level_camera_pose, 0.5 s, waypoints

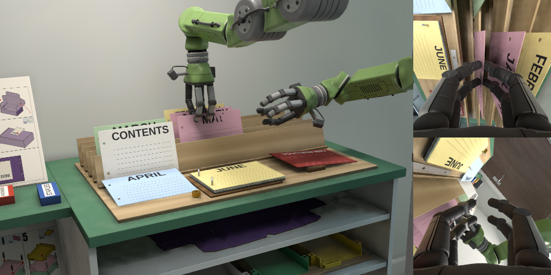R 150 275 1289, -90 17 -41, 21 -66 -72, 20, tips 18 -18 147, 18 18 147, -18 18 146, -18 -18 146. L -24 297 1369, 3 100 -5, -43 6 90, 0, tips 18 7 147, 18 -7 148, -18 -9 147, -18 7 147. Base. Camera 1257, -1 25 97, 100 3 0
R538569572410517459521434428020t500500500i500500500m500500500r500500500 L494574592503600495457506590000t500500500i500500500m500500500r500500500 B500500500

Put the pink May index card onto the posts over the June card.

R537567573411516458535467413020i500499500m500499500 L494567592t500466476i500546461m500544465r500454461
